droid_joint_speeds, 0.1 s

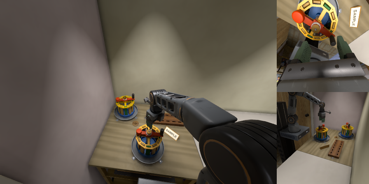R joints -20 4 114 0 61 154, 409 130 283, 1 1 -100, 72 -70 0, 70. Torso joints 545. Base. Camera 27 177 769, 80 10 -59, 12 -99 0

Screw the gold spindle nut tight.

[0.00, 0.00, 0.00, 0.00, 0.00, 0.00, 0.25, 0.000, 0.000, 0.000, 0.00]
